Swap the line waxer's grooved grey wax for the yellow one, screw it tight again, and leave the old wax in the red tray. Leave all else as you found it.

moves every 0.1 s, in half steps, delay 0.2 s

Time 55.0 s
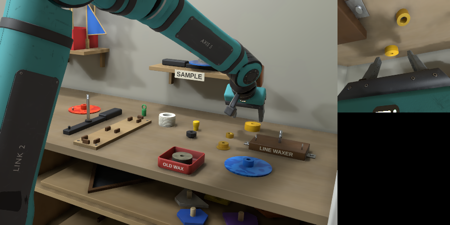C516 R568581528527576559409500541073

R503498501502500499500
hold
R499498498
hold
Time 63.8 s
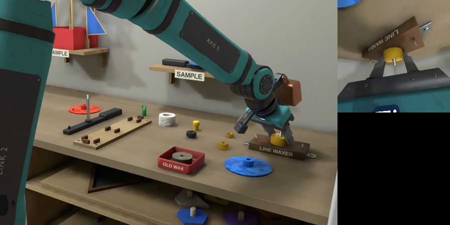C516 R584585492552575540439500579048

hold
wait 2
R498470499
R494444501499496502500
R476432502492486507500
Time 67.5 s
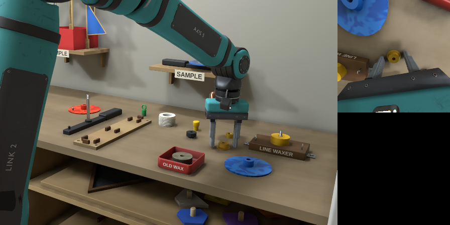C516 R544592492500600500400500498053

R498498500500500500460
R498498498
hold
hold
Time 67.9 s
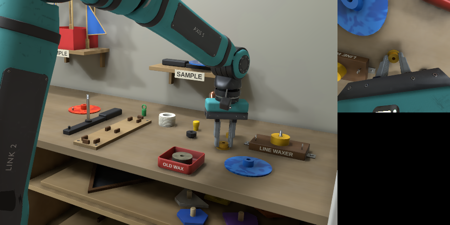C516 R543592492500600500400500498027

R500466498
R504436498500496500500
R522418498500478500500
R542428497500456500500
R568450498500434500500
R583468497500420500500
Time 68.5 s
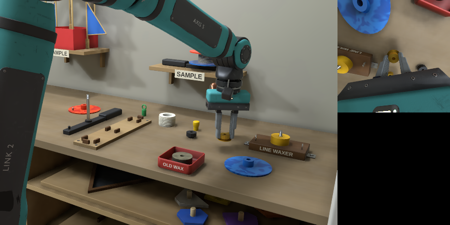C516 R544584492500600500400500494027

R590476495498412500500
R591480497498408499500
R591480496498406499500
R591482496500408500500
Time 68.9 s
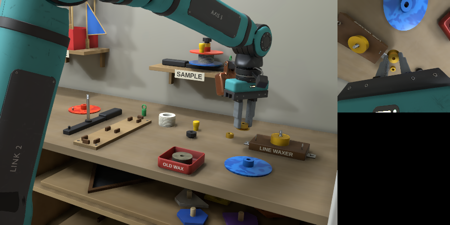C516 R558577492500600500413500452027

R588482495500412500500
R579486496502420499500
R558498498499440498500
R536512498499462498500
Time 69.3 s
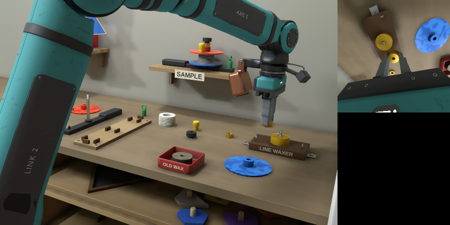C516 R574574491500600500452500412027

R515514500
hold
hold
hold
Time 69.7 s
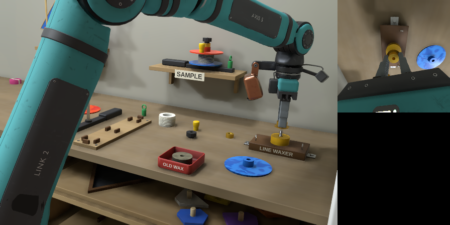C516 R582575491500600500478500402027

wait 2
R498502500
R498506500
R498510498
R498510498
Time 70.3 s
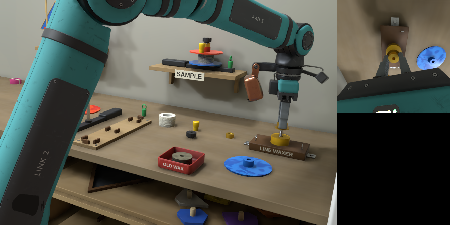C516 R582576491500600500479500402027

R498510498
R498510500
R500512500
R498510500
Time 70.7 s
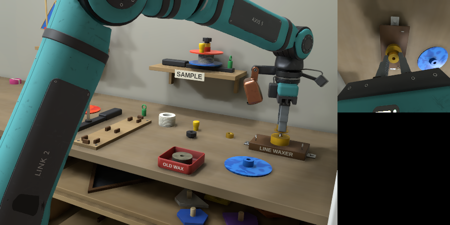C516 R582578491500600500479500402027

R498506498
hold
hold
R498500498500544500500
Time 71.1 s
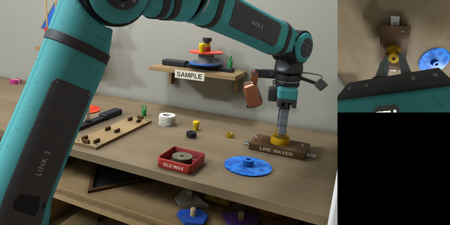C516 R582580491500600500479500402027

R498500498500588502500
R498500499501620502500
R499500498500628500500
R499500498500632500500
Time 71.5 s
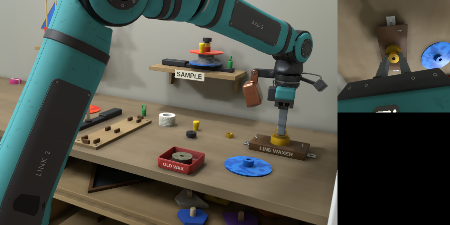C516 R582580491500600500458500409027

R499500499500632500500
R498500499500632500500
R498500499500632500500
R498500500500632500500
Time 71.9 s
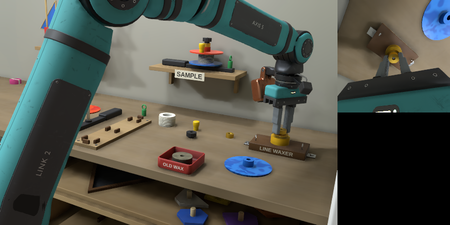C516 R582580491500600500406500465027

R498500498500632500500
R498500499500632500500
R497500499500632500500
R499500498500632500500
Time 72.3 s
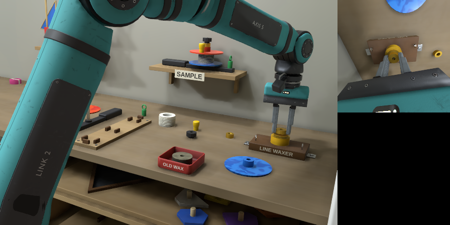C516 R582580491500600500410500543027

R499500499500632500500
R498500499500632500500
R498500499500632500500
R498500500500632500500
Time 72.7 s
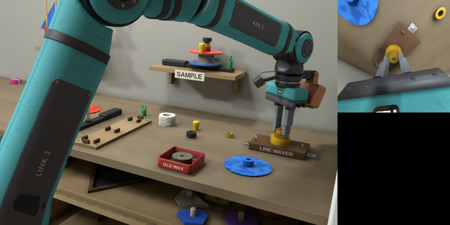C516 R582580491500600500468500595027

R498500498500632500500
R498500499500632500500
R497500499500632500500
R497500500500632500500
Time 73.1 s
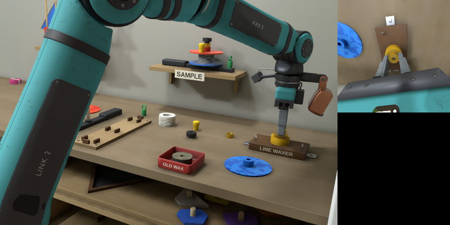C516 R582580491500600500536500593027

R497500500500632500500
R498500499500632500500
R498500499500632500500
R498500500500632500500
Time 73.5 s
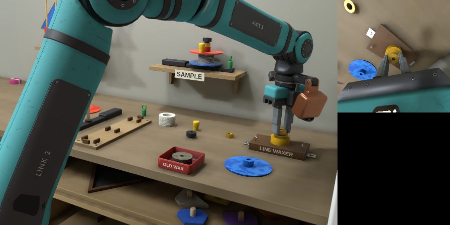C516 R582580491500600500595500530027

R498500500500626500500
R498500501500588500500
R497500499500546500500
hold
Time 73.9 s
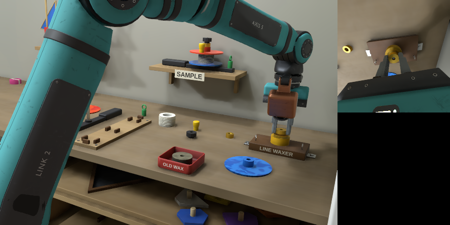C516 R582580491500600500589500454027

hold
hold
R499496498
hold
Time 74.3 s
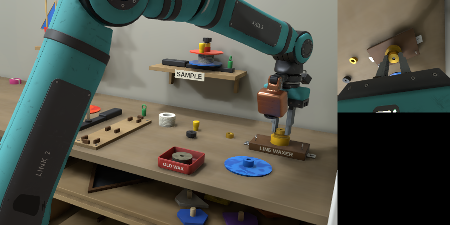C516 R582580491500600500578500437027

hold
hold
R497498500500500500515
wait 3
R499496498500498500500
R499496498500464500500
R500498500500422500500
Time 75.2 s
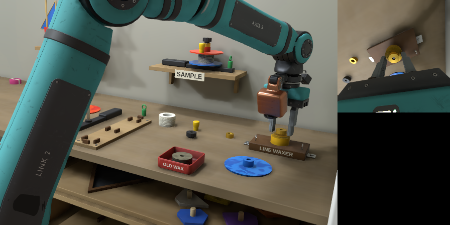C516 R582581491500600500578500437042

R498498501500388500500
R498498501500376500500
R497498499502372499500
R498498498502372500500
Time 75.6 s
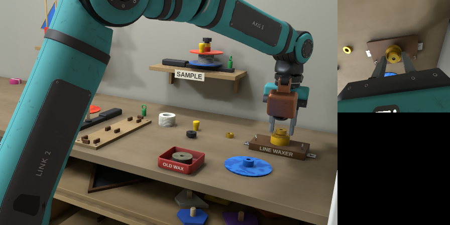C516 R582581491500600500592500461042

R498498498500370500500
R498496499501370498500
R498496499501372498500
R498496499501372498500
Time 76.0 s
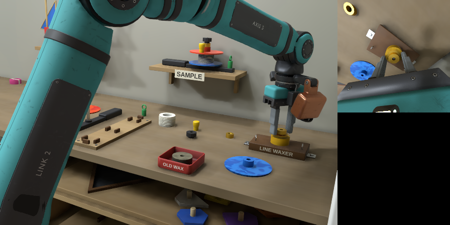C516 R582581491499600500589500545042

R499498498500372500500
R498498501500370500500
R498498501500372500500
R498496498500372500500
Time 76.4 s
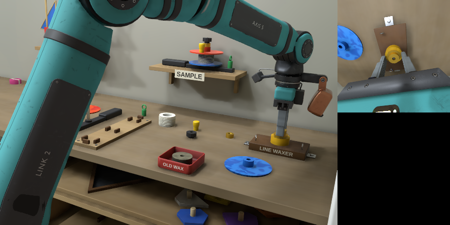C516 R582581491500600500540500592042

R498498498500372498500
R498498499502370499500
R498498499502370501500
R498496499500372500500
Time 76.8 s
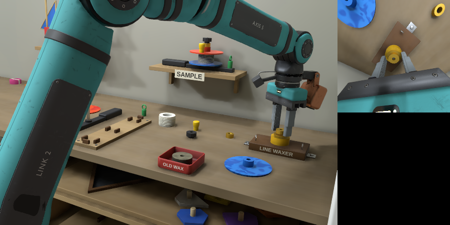C516 R582581491500600500455500589042

R499496498500372500500
R497496499500372500500
R498498501500372500500
R500498500500372500500
